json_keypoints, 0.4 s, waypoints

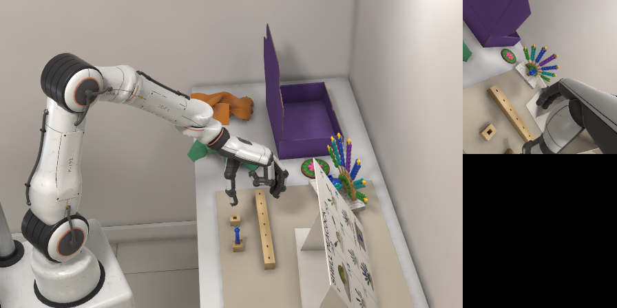R 598 57 150, -3 -33 -94, 98 -19 4, 94, tips 22 3 177, 33 117 178, 9 118 178, -14 57 94, -30 55 85. Base. Camera -25 -1166 1440, 32 70 -64, 90 -44 -3
{"arm": {"points": [601.3, 96.7, 263.1, 542.5, 68.0, 147.6, 653.9, 46.4, 152.1], "thumb": [21.7, 2.7, 176.8], "index": [33.3, 116.6, 178.3], "middle": [8.7, 118.5, 178.0], "ring": [-13.8, 57.4, 94.3], "little": [-30.4, 55.3, 85.0]}, "base": [0.0, 0.0, 0.000]}

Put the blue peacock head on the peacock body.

{"arm": {"points": [540.8, 92.5, 245.1, 488.4, 53.8, 136.9, 565.0, 36.7, 134.4], "thumb": [21.6, 21.1, 176.8], "index": [33.3, 97.5, 178.2], "middle": [8.7, 98.9, 178.0], "ring": [-13.8, 57.5, 94.1], "little": [-30.2, 55.3, 84.9]}}
